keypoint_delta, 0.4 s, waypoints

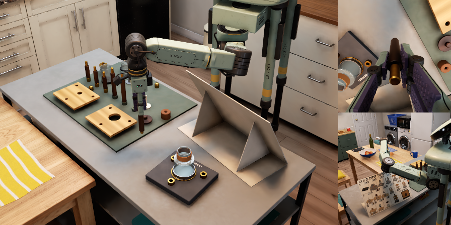R -110 823 1172, 1 100 0, -17 0 99, 18. Base. Camera 1828, -1 58 81, 100 1 0

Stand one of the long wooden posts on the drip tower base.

R503499500496499506499499494 B453555569
